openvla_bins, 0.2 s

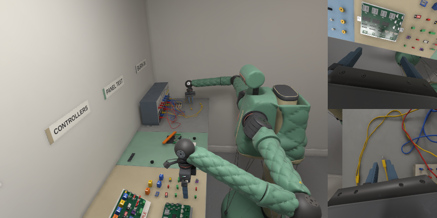R 303 -73 2332, 11 99 -3, -99 11 -1, 24. L 109 359 979, 10 91 40, 21 -41 89, 110. Base. Camera 987, -10 -91 -40

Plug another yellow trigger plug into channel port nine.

130 139 135 128 127 128 55 128 128 128 128 128 128 255 128 128 128
